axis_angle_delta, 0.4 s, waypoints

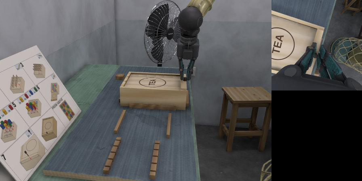R 641 175 131, 6 -26 -97, -98 -21 0, 13. Base. Camera 468 1185 469, 33 -86 -38, -93 -36 -1

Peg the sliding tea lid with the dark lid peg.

position: 0.0 0.0 -0.1; rotation: -0.98 -0.20 0.01 0.8; gripper: 3.3
base: 0.0 0.0 0.0
